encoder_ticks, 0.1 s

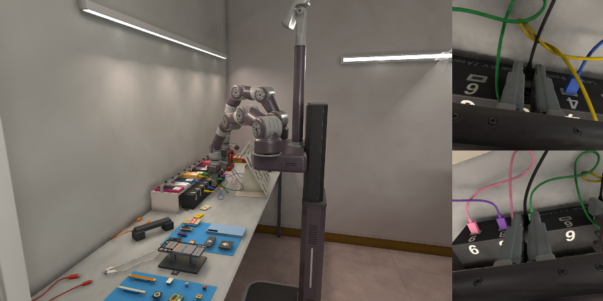R joints 20 29 44 88 0 19 -19, 401 -314 934, 0 0 -100, 1 100 0, 10. L joints -46 73 20 45 -3 40 47, 431 -188 856, 5 -1 -100, 2 100 0, 14. Torso joints 827. Base. Camera -111 1429 1408, 27 -94 -20, -96 -27 -1
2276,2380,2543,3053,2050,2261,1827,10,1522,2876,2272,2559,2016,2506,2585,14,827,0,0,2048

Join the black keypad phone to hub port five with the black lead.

2276,2380,2543,3053,2050,2261,1827,0,1522,2879,2270,2557,2016,2509,2585,24,827,0,0,2048
